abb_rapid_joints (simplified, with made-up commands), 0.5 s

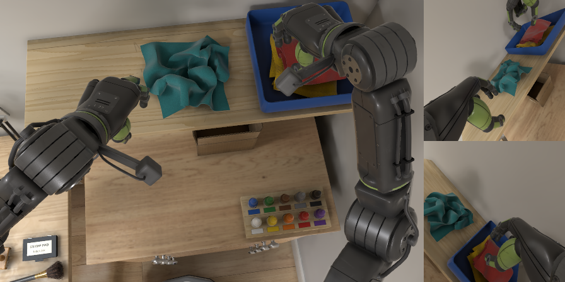R joints 103 43 -46 66 65 -97 3, 587 -358 489, 14 -2 -99, 97 18 14, 36, tips 15 21 124, 23 73 125, 6 73 125, -10 40 66, -21 39 59. L joints 104 4 -56 73 63 -93 34, 537 -71 462, 15 -2 -99, -86 49 -14, 46, tips 15 -16 124, 24 -77 125, 6 -77 125, -10 -40 66, -22 -39 60. Torso joints 470. Base. Camera 277 -144 1044, 31 -8 -95, -22 -98 1
T_ROB_R: MoveAbsJ [102.8,43.1,-45.8,65.7,65.4,-97.1,2.9], v10, fine, tool0;
T_ROB_R: g_MoveTo 36.5;
T_ROB_R: Set_thumb [15.4,21.3,124.0];
T_ROB_R: Set_index [23.5,72.7,125.0];
T_ROB_R: Set_middle [6.1,72.9,125.0];
T_ROB_R: Set_ring [-9.7,39.9,66.3];
T_ROB_R: Set_little [-21.4,38.9,59.4];
T_ROB_L: MoveAbsJ [104.1,3.5,-56.1,73.4,62.5,-93.1,33.6], v10, fine, tool0;
T_ROB_L: g_MoveTo 45.5;
T_ROB_L: Set_thumb [15.2,-16.5,124.1];
T_ROB_L: Set_index [24.1,-76.8,124.9];
T_ROB_L: Set_middle [5.9,-77.3,125.1];
T_ROB_L: Set_ring [-9.9,-39.8,66.4];
T_ROB_L: Set_little [-21.6,-38.6,59.9];
Set_torso [469.7];
Set_base [0.0,0.0,0.0];

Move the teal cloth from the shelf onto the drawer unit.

T_ROB_R: MoveAbsJ [102.5,41.8,-44.8,64.5,68.3,-97.5,-1.4], v40, fine, tool0;
T_ROB_R: g_MoveTo 37.4;
T_ROB_R: Set_thumb [15.2,20.9,123.8];
T_ROB_R: Set_index [23.3,72.8,124.8];
T_ROB_R: Set_middle [6.1,73.5,125.0];
T_ROB_R: Set_ring [-9.7,39.9,65.8];
T_ROB_R: Set_little [-21.0,38.9,59.3];
T_ROB_L: MoveAbsJ [104.5,1.4,-56.5,69.0,62.3,-92.4,33.0], v40, fine, tool0;
T_ROB_L: g_MoveTo 31.7;
T_ROB_L: Set_thumb [15.2,-28.4,122.9];
T_ROB_L: Set_index [22.9,-72.1,124.9];
T_ROB_L: Set_middle [5.9,-72.3,123.9];
T_ROB_L: Set_ring [-9.9,-40.8,65.4];
T_ROB_L: Set_little [-21.4,-38.9,58.7];
